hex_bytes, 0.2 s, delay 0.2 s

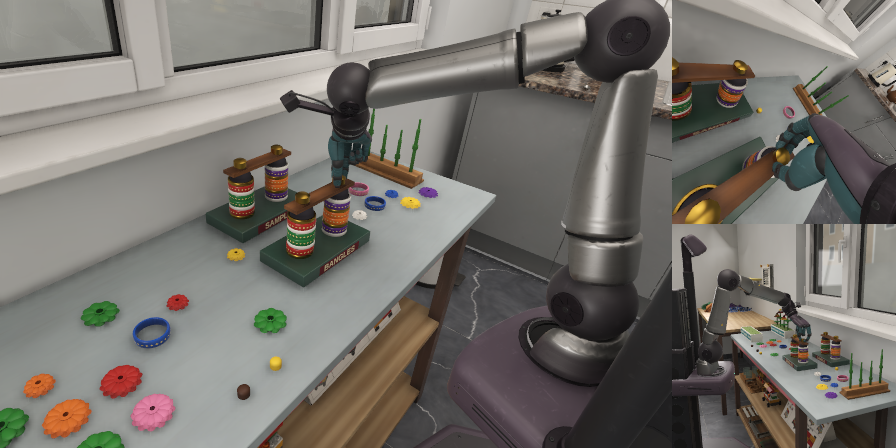R 35 379 786, 0 100 0, 11 0 99, 19, tips 15 31 123, 24 64 125, 5 65 124, -10 40 61, -21 40 56. Base. Camera 536, 4 53 85, 100 -8 0

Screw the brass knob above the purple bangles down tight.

8018057FC7FB8039CFF678008008008008008008008008008008008007FC7FF7F3800800800
